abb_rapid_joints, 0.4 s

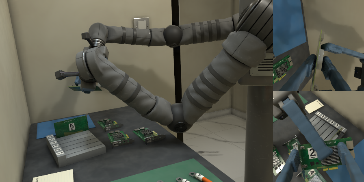R joints 83 -8 -66 35 -103 93 -93, 628 203 196, -16 68 -72, 97 24 2, 83. L joints 36 -5 28 106 92 -135 -103, 636 219 183, 61 -66 -44, 11 -48 87, 11. Camera 74 975 376, 41 -88 -24, -91 -40 -8
T_ROB_R: MoveAbsJ [83.3,-8.5,-65.5,35.4,-103.4,93.1,-92.9], vmax, fine, tool0;
T_ROB_R: g_MoveTo 83.1;
T_ROB_L: MoveAbsJ [35.9,-5.0,28.0,105.7,91.6,-134.8,-103.4], vmax, fine, tool0;
T_ROB_L: g_MoveTo 10.9;

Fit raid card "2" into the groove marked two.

T_ROB_R: MoveAbsJ [83.3,-8.4,-65.5,35.4,-103.3,93.2,-93.0], vmax, fine, tool0;
T_ROB_R: g_MoveTo 93.2;
T_ROB_L: MoveAbsJ [35.9,-4.9,28.0,105.7,91.7,-134.8,-103.4], vmax, fine, tool0;
T_ROB_L: g_MoveTo 0.0;
